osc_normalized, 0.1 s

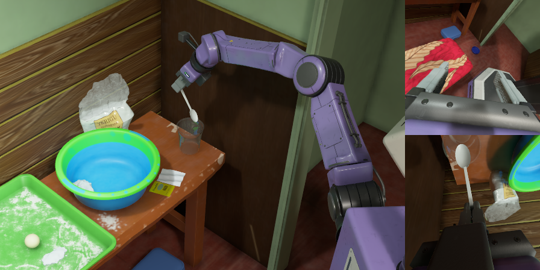R 411 -818 721, 43 -36 -83, 62 78 -1, 7. L 446 25 603, -22 -79 -57, -96 7 27, 94. Camera 506 607 1713, -9 -77 -63, -100 8 4

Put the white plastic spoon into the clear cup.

[0.004, -0.006, -0.068, 0.000, 0.000, 0.000, 1.00, 0.000, 0.000, 0.000, 0.000, 0.000, 0.000, -1.00]
